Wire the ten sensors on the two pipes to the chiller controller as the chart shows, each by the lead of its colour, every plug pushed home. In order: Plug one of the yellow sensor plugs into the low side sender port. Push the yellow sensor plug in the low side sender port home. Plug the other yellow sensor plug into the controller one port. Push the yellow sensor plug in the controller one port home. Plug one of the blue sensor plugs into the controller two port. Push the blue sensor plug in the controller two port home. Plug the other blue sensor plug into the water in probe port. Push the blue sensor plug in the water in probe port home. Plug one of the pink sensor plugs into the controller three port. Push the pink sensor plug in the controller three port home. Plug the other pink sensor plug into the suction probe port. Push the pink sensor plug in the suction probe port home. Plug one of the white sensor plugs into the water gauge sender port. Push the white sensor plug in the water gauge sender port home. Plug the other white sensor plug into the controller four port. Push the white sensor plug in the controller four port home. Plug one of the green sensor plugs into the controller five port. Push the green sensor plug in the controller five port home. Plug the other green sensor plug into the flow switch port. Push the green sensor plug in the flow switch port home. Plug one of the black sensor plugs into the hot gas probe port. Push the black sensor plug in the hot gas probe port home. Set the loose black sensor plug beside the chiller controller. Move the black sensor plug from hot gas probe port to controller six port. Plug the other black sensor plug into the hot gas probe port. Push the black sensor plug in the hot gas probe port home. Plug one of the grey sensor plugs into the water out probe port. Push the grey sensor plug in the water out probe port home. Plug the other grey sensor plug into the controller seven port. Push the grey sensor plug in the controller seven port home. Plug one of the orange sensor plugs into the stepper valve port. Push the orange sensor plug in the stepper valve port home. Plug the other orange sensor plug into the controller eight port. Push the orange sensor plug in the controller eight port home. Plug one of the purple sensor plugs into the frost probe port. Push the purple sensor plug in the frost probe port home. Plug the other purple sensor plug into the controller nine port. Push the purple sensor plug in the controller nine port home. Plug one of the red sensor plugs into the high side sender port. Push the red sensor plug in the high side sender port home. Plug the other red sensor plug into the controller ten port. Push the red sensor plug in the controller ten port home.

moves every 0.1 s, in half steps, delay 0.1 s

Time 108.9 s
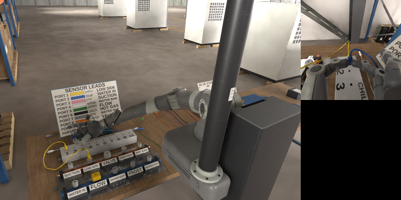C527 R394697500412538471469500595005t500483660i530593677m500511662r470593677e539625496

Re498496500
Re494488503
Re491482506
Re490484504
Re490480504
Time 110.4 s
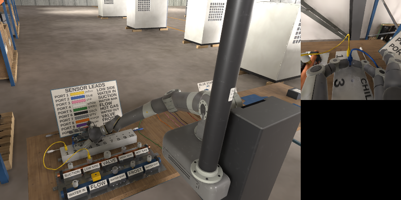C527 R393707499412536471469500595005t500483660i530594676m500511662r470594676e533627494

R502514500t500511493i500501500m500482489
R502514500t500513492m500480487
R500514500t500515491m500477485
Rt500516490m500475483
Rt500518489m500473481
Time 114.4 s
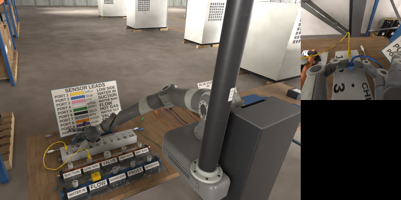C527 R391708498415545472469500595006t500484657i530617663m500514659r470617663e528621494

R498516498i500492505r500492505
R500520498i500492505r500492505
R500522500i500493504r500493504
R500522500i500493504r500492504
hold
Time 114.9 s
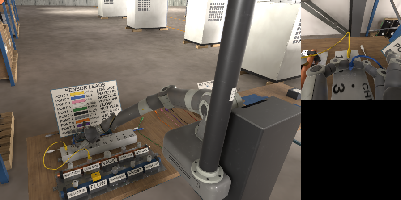C527 R390709498415545472469500595006t500485656i530605671m500514659r470605671e527622494

Ri500495502r500494503
Rr500494502
Ri500497501r500495502
Ri500496502
hold
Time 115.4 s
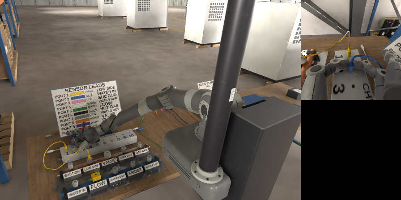C527 R390709498415545472469500595006t500485656i530598675m500514659r470595676e526622493

hold
hold
R502508500
R502502500
R500498500
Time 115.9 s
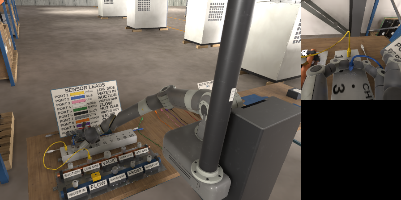C527 R390709498415545473469500595006t500485656i530595677m500514659r470594676e527622494

R500496500
hold
R500496500
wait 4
R500494500
hold
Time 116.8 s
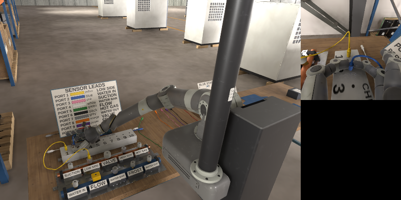C527 R390709498415545472469500595006t500485656i530595677m500514659r470594676e527622494

hold
Rt500513493i500503498m500477486r500503499
Rt500504497i500514492m500489493r500514493
Rt500494501i500524486m500504499r500519489
Rt500490501i500521487m500509500r500521487
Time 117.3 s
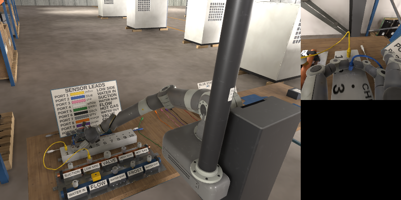C527 R390709498415545472469500595006t500484656i530598675m500514660r470598675e527622494

Rt500490501i500516489m500511500r500518487
Ri500507494m500509501r500512491
Rt500497501i500508492m500503501r500507494
Ri500505496m500501501
R504498499i500505496
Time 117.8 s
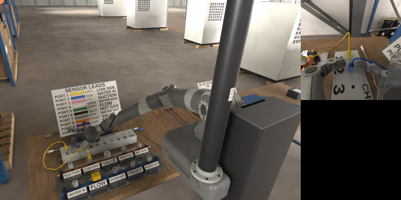C527 R390708498415545472469500595027t500474658i530621660m500524660r470624658e527621494

R506492501t500501500
R511482506i500502498m500499500
R519466507
R524444508500500498500i500502498
R524424508
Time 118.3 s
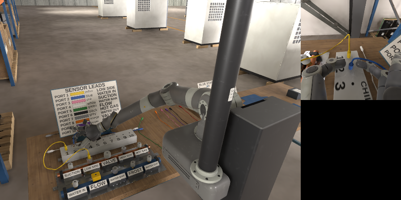C527 R393704499415545473469500595026t500474658i530623659m500524660r470625657e531618497

R519412507503498493500
R515402506506498487500
R514400508507496483500
R514406510508496478500e478354490
R519412515512496474500e474360478
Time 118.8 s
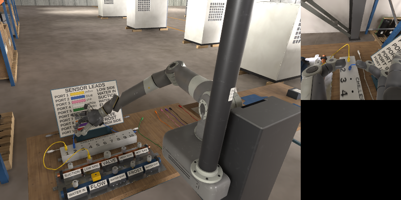C527 R398680501419553474469499595025t500474658i530623659m500523660r470625657e535589502

R531420525513494471500e472364466
R542428533513494469500e470370454
R554440544513496467500
R566452554515496467500
R573468561517496467500
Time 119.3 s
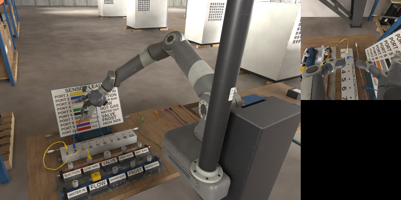C527 R411659510440577480465497594025t500475658i530623659m500523660r470623658e528549491

R578480566517496467500r500502498
R578488566517496467500
R580492565517498467500
R580498565517498469500r500503497
R580502565519498466500r500501499
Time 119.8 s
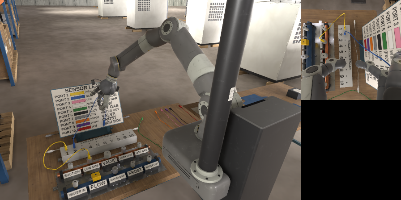C527 R433656528465593491461495592025t500475658i530623659m500523660r470625657e524539483

R580508563519498466500
R578510562517498469500r500499501
R578514562517498469500
R578518564519498466500e475514494
R575528560519498466500
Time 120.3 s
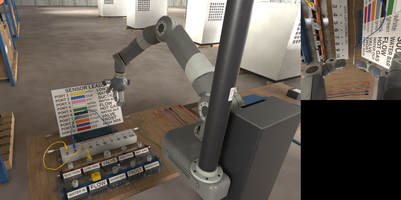C527 R457659546494600506458492590025t500475658i530623659m500523660r470625657e519539480

R571538557519498468500
R566550554519498468500
R559562549521498468500
R549578540521498468500
R542588533521500470500
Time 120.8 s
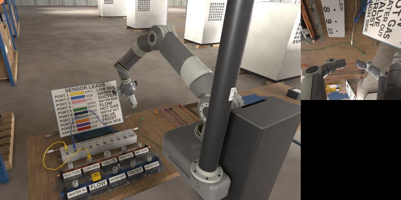C527 R475670560519596521454490588025t500475658i530623659m500523660r470625657e511548480

R533594527521500470500
R528598524519498470500
R521592519518498475500
R517578515515498481500
R510554510510498488500
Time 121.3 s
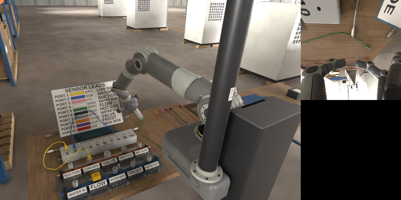C527 R485695568543583535452488587025t500475658i530623659m500523660r470624657e496574479

R507534505
R502518502504498497500
hold
hold
hold
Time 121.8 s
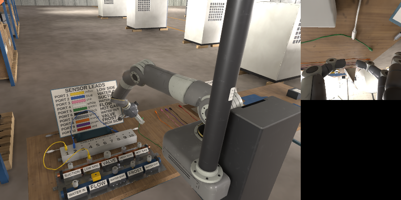C527 R487704569548578540450487586025t500475658i530623659m500523660r470624657e493585478

hold
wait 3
R500502500
hold
R500502500
hold
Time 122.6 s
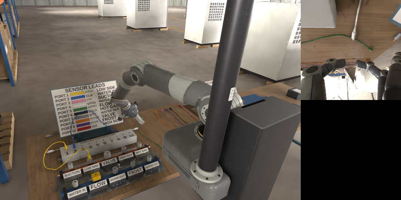C527 R487704569548578540450487586025t500475658i530623659m500523660r470624657e493585478

hold
R502502502
R506506501
R511510502
R513514502
R515516504
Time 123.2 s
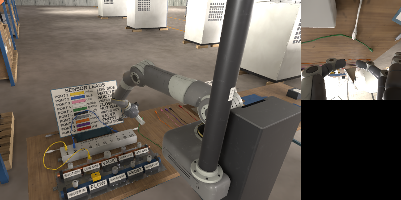C527 R488705570548578540450487586025t500475658i530623659m500523660r470624657e494586479

R517518503
R517518505
R519520505
R519520505
R519520503
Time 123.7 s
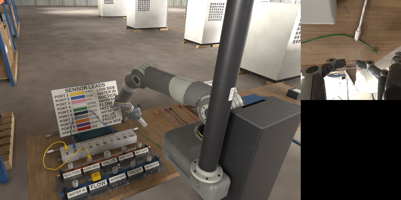C527 R492710571548578540450487586025t500475658i530623659m500523660r470624657e495589480

R515516504
R513514504
R509510503
R506508501
hold
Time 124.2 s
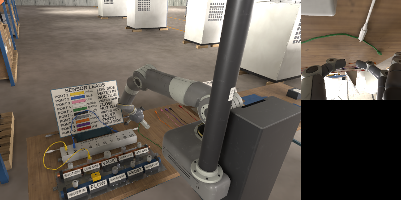C527 R496715572548578540450487586025t500475658i530623659m500523660r470624657e497592481

hold
hold
R502490498498500502500
R504480497497500505500
R506470499493498509500
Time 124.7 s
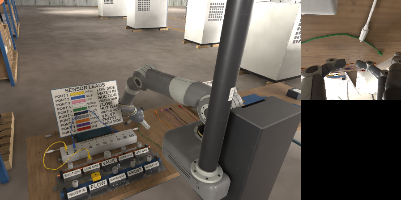C527 R497714572547579540450487586025t500475658i530623659m500523660r470624657e497589482

R510466496488496514500
R510462496483496521500
R508464497480496526500
R506466497478496528500
R504468497476496528500
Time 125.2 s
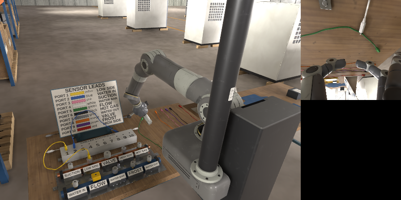C527 R498706570533589531449489585025t500475658i530623659m500523660r470624657e507573487

R502470498476496528500
R500472498476496528500
R497474496476496528500e597490536
R495474497477498530500
R493474497477498530500
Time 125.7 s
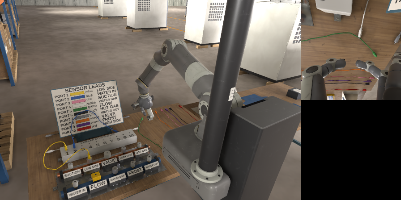C527 R498698569508599512447493585025t500475658i530623659m500523660r470624657e530564497

R491476495474498529500
R489480494474498529500
R487480494476498528500
R489482494478498526500
R489486494480498524500
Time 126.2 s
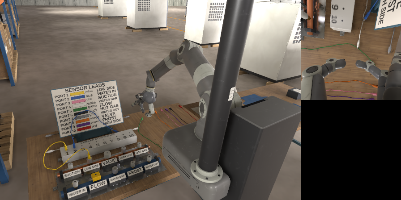C527 R494691567481598491446498584025t500475658i530623659m500523660r470624657e549568503

R491492497487500516500
R496494499492500512500
hold
hold
hold
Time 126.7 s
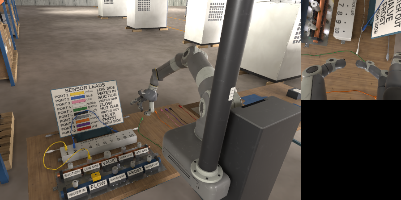C527 R492688566468593480445499584025t500475658i530623659m500523660r470624657e554574504

hold
hold
R495502497500504500500
R491502493500510502500
R484504489503516504500
R479506483505524503500
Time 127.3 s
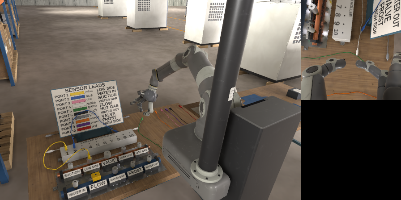C527 R490689565466592482450499587025t500475658i530623659m500523660r470624657e555574504

R472506478507530503500
R466506477507534505500
R465508475507534505500
R467510475509534503500
R465508475509534503500
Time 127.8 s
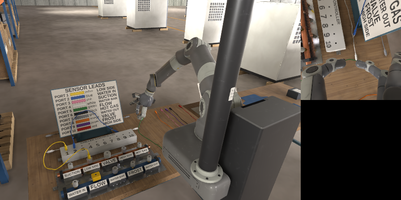C527 R481692559460592501482491598025t500475658i530623659m500523660r470624657e555562501

R463508476509534503500
R463510476509534503500
R463512476509536503500
R463510476508536501500
R461510476510534498500
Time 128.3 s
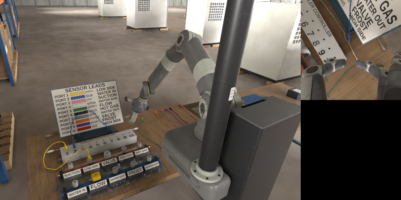C527 R471694553462590521516484597025t500475658i530623659m500523660r470624657e539553496

R462510478510534498500
R462512478510534498500
R464512480510534496500
R464514482508532497500
R465514484508530497500
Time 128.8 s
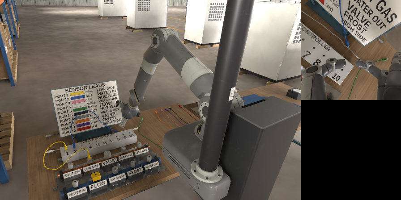C527 R461698547473588539546477586025t500475658i530623659m500523660r470624657e510551482

R467516487509530494500
R468518489507530495500
R466522490507530495500
R467524496507528495500
R468530503507528495500
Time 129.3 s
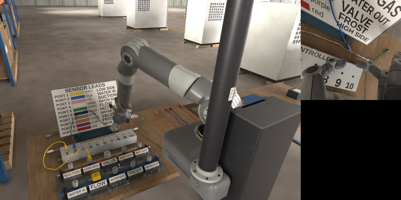C527 R454703545487586549566471569025t500475658i530623659m500523660r470624657e486559463

R467536510507526493500
R469538511505518495500
R475534510506510497500
R488526510504504497500
R495516505
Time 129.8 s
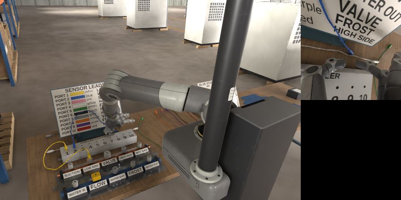C527 R447712549499584554576466555025t500475658i530623659m500523660r470624657e469588441

R498506502500500500500
hold
hold
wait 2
R501504504
R501510508
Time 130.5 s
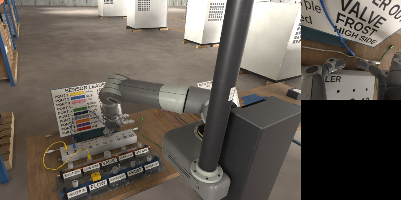C527 R446713549499584554576466555025t500475658i530623659m500523660r470624657e469590441

R500518512
R499522516
R499526520
R502530522
R501526520
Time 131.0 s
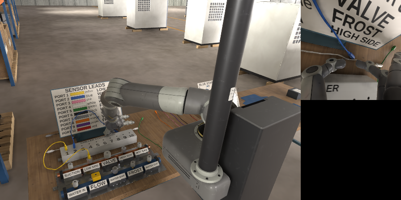C527 R446718553500585553576466555025t500475658i530623659m500523660r470624657e471596444

R499518516
R500514512
R499512508
R499508504
R501508504
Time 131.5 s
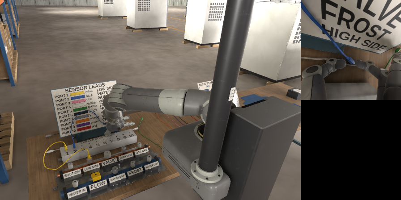C527 R446723557499585553576466555025t500475657i530623659m500523660r470624657e473602448

Rt500499501
hold
R502508502t500498501
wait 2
Rt500504501i500502498m500495500
R503508504
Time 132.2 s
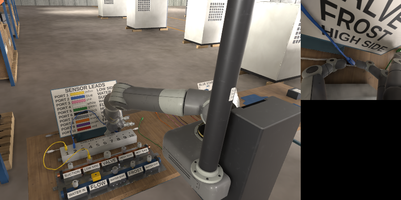C527 R446723557498585553576467555024t500476657i530623659m500523660r470624657e473602449

Rt500504501m500495500
R505506503t500504501m500495500
Rm500499500
Rt500501499i500502498m500495498
Rt500502498i500501499m500494497r500497503
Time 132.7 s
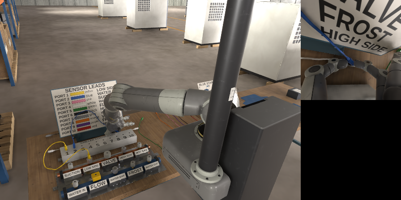C527 R446723558499585553577466555015t500480658i530622659m500518661r470624657e473603449

R504502497i500499500m500493497r500496504
R503498493r500495505
R500492490t500502499i500500499m500494498r500494505
R500486488t500503499i500502499m500494498r500497502
R500480488t500504499i500502498m500495498r500498501
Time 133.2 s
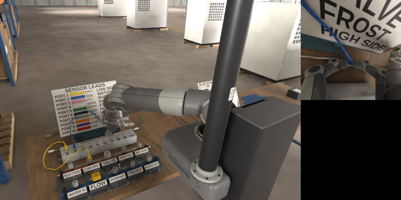C527 R446723557499584554576466555009t500481657i530616664m500513658r470620661e473602447

R502476486t500505499i500500499m500494498r500495504
R501472484t500506498i500496503m500493497r500492506
R503472481t500506497i500492506m500492496
R501472484t500507496i500492505m500490495r500494504
R502480487t500508496i500492505r500494503
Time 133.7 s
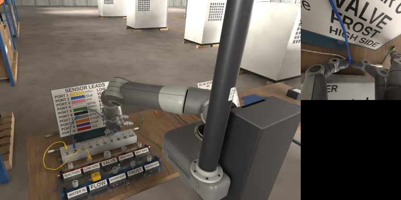C527 R447716552499584554576466555007t500482658i530614666m500512659r470611668e470593444

R503488491i500493504m500489495r500494504
Ri500492505m500488494r500493504
Rt500508496i500492505r500493504
hold
hold
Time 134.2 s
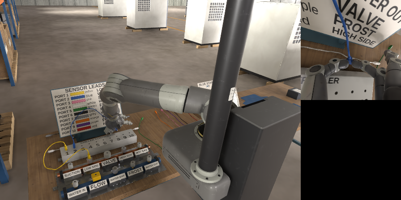C527 R447713550499584554576466555006t500482658i530602673m500512659r470602673e470589442

R501488496t500509495r500497501
R503474491500496500500
R503454483500490502500r500497501
R506436479501484504500m500487492r500497501
R506430475499480506500t500511493m500484491
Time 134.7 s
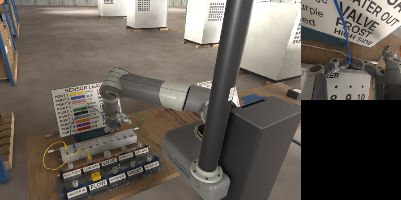C527 R447705547496584554574466559006t500482658i530599675m500512659r470597675e472574444

R505430473499476506500t500513492m500482489
R501426469499472506500i500500499m500481488r500501500
R496420464499470508500t500515491i500501499m500480487r500502499
R493416459498468511500m500479487r500503499
R490414455498466511500t500516490i500500499m500478487e620404561
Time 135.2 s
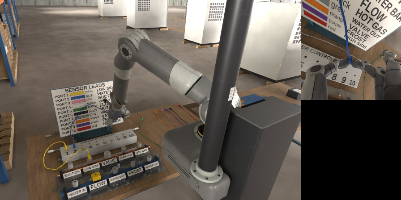C527 R447686539479583552560469574006t500482659i530598675m500512659r470596676e488547456

R486414452498464511500m500478486r500502499e618418549
R481416448496464511500t500517489i500499500m500478486
R476422445493464509500
R473428440493464509500t500518487i500499501m500478486r500499500
R473436436493464509500
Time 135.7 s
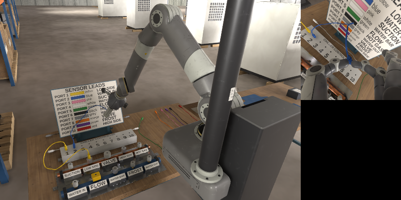C527 R442663525456581540535475590005t500482660i530598674m500511659r470598675e516525465

R470442430493464509500t500519486i500498501m500477485r500498501
R467448425491464510500
R464456421491464510500
R462462419491464510500i500498501r500498501
R462468417490464510500
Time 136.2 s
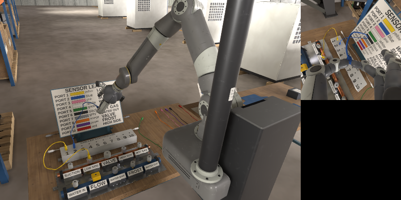C527 R433647504440578518504480598005t500482660i530596675m500511659r470596675e536519470

R459472416489464508500
R459474416489464508500
R459478412489464508500
R457480412489464506500
R457484412489464504500
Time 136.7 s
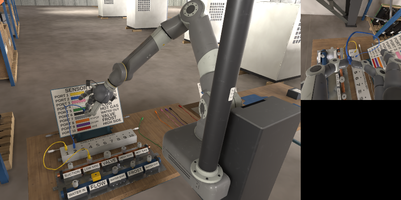C527 R420638476433573488469487594005t500482660i530595676m500511659r470595676e544527480

R456488410487464504500
R458492408487466504500t500520485m500477486
R462498409489466504500
R467512412489464504500t500518487i500499501m500480489r500498501
R477534423489464504500t500517487m500482490
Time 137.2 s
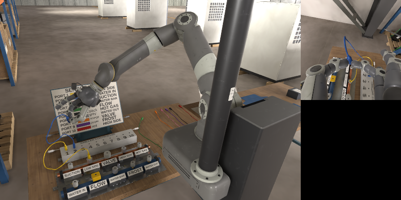C527 R410635453439569462442494581005t500482660i530595676m500511659r470595676e537537487

R492554439488466502500t500518486i500499500m500479488r500499500
R505574461488466500500t500520485m500477486
R516590477488466500500
R520600488488466500500i500501500r500501500
R519602495490466500500e467616512
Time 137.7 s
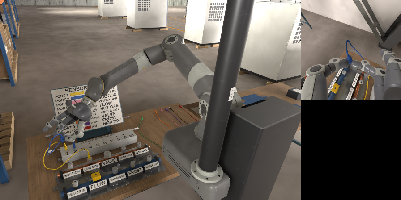C527 R410654437457562434416501555005t500482660i530593676m500511659r470594676e525570497

R517604493491468497500e459612499
R513602492491470497500e449596484
R510598488491472497500
R508588488495478497500
R507572491497486496500
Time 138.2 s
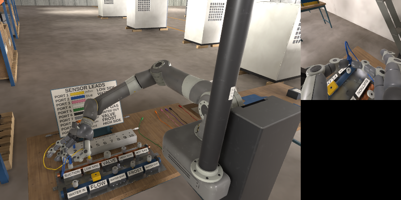C527 R414683434480556419404506527005t500482660i530594677m500511659r470594676e512596492

R503550493500492498500
R504532497t500518486i500499500m500481490r500499500
R502514498t500516488m500485493r500498501
R500504500t500512490i500497501m500490496r500497501
Rt500511491i500499500m500490496r500499500
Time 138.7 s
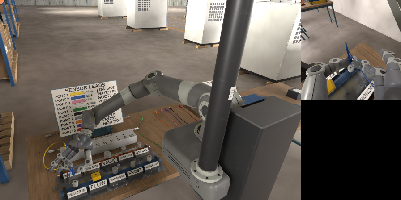C527 R415693433485555418403507522006t500483659i530593677m500512661r470593677e509602490

Ri500501500m500488493
Rt500507495m500486491r500502499
hold
hold
R502506500499500504500t500506497m500485490r500501500
